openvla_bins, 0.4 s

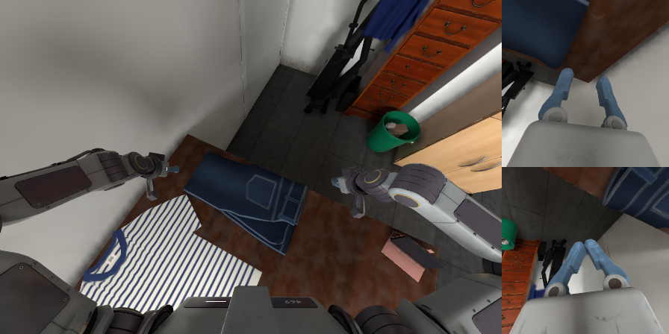R 295 49 571, -8 3 100, -97 24 -9, 0. L -294 4 600, 6 3 100, -98 -17 6, 36. Base. Head 0 69. Camera 1326, 0 -36 -93

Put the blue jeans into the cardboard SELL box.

128 128 128 128 128 128 0 128 128 128 128 128 128 126 136 128 130 128 128
